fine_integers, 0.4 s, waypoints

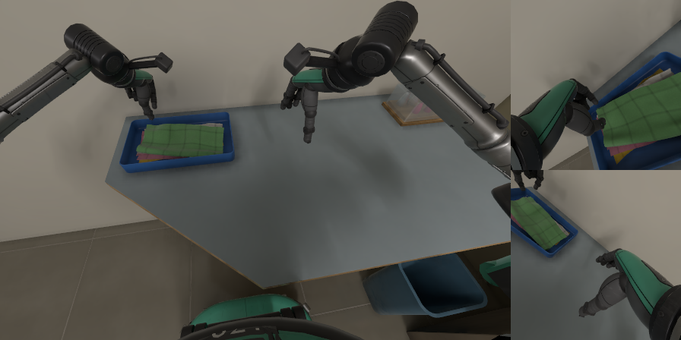R 476 -160 180, -1 8 -100, 99 16 0, 96, tips 15 -12 123, 21 104 125, 4 106 125, -13 106 122, -28 104 102. L 640 191 119, 0 7 -100, -100 3 0, 19, tips 15 -23 124, 15 -70 125, 6 -44 75, -10 -40 66, -21 -39 59. Base. Head -9 46. Camera 131 -12 472, 60 -10 -80, -15 -99 2
47648,-15977,17976,-20035,-23428,-837,9600,1484,-1234,12267,2088,10419,12473,379,10629,12541,-1269,10644,12189,-2819,10426,10229,63971,19116,11856,-21559,22160,708,1864,1487,-2333,12412,1509,-7036,12531,643,-4359,7454,-996,-4017,6608,-2136,-3877,5924,0,0,0,-1500,8006

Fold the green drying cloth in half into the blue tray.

47605,-15987,18010,-20037,-23431,-836,9600,1489,-1247,12263,2092,10591,12405,385,10623,12533,-1264,10662,12184,-2807,10371,10221,61924,19778,13718,-21560,22187,700,5753,1483,471,12425,1498,-9773,12541,638,-4370,7460,-998,-4017,6621,-2105,-3912,5872,1,1,-1,-1526,8008
